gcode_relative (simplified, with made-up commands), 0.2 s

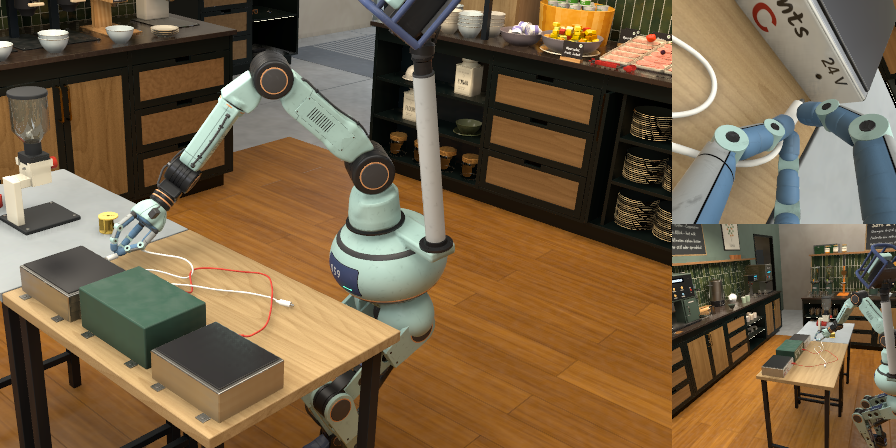R 616 -131 845, 75 17 -64, 46 -83 32, 8, tips 0 1 145, 18 10 146, -10 11 147. Base. Camera 1229 1795 1796, -50 -77 -40, -85 53 4

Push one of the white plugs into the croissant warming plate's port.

G91 G1 X1.5 Y0.1 Z-0.4 A0.0 B0.0 C0.0 S5.5
